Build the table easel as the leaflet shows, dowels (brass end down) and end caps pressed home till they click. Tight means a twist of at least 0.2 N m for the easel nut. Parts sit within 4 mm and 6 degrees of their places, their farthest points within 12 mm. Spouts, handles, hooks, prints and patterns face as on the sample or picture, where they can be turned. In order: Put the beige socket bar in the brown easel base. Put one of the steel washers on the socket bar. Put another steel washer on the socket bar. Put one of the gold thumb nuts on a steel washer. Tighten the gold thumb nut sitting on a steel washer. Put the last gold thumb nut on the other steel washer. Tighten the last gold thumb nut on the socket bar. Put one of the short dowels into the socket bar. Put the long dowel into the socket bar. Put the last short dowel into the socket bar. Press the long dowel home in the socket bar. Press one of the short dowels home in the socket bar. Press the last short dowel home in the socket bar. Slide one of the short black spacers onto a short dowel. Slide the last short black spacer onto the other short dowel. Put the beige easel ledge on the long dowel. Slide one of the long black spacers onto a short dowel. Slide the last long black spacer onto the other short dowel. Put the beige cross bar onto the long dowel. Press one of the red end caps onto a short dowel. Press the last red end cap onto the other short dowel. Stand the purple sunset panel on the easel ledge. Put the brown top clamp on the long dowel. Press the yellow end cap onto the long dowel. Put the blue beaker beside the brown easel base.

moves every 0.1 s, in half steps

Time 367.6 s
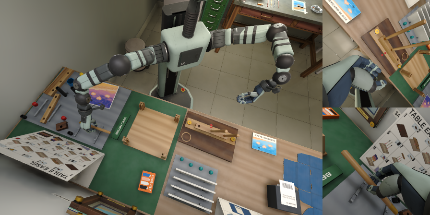C566 R418713314517598502470507405009t514528604i520550605m506550605r491536547e465631358 L614680345404529500472409532019t512477605i518445605m503445605r490444602e662640423

R575436501502494476500
R577434501503494474500
R577434501503494474500
R577434501503494474500
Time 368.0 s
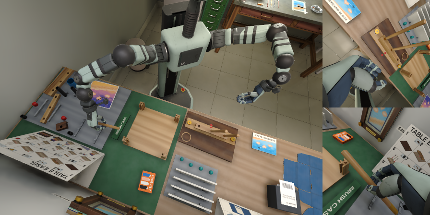C566 R435699314535594505476514404009t514528604i520550605m506550605r491536547e470622362 L614680345404529500472409532019t512477605i518445605m503445605r490444602e662640423

R577436501502494476500
R579442502503492474500
R583452500503492472500e509470530
R587468499503494472500e508476526
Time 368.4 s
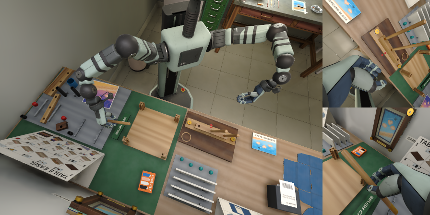C566 R450689314549587508483519403009t514528604i520550605m506550605r491536547e474615368 L614680345404529500472409532019t512477605i518445605m503445605r490444602e662640423

R595482500503494470500e512486512
R599494501504492468500
R602498499504492466500
R602502499504492466500e494496509
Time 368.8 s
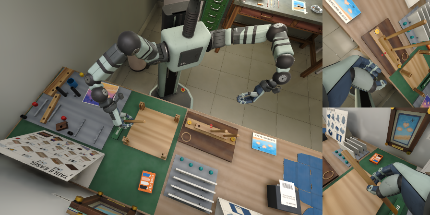C566 R474686314569571514494525403009t514528604i520550605m506550605r491536547e476613370 L614680345404529500472409532019t512477605i518445605m504445605r490444602e662640423

R602502499502492468500e492496509
R603500502502492468500
R603500502504492468500
R602504499504492468500
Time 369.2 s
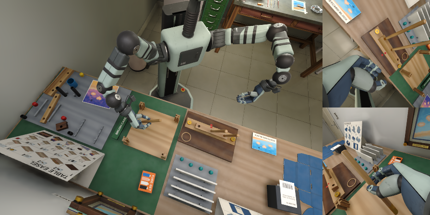C566 R496686314583553521507527404009t514528604i520550605m506550605r491536547e475613370 L614680345404529500472409532019t512477605i518445605m503445605r490444602e662640423

R604504500504494466500
R601506501504494466500
R601508501504494468500e484528473
R602512499504492468500e483538467
